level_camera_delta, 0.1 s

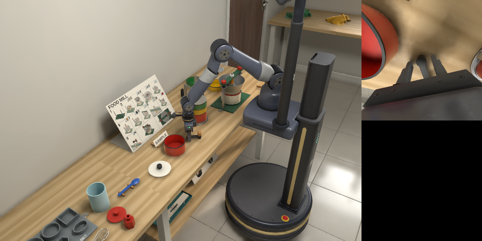R -16 1161 1447, 0 100 0, -3 0 100, 50. Base. Camera 1182, -3 59 81, 100 5 0

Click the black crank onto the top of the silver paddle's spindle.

R500500500500500500460 B500500500
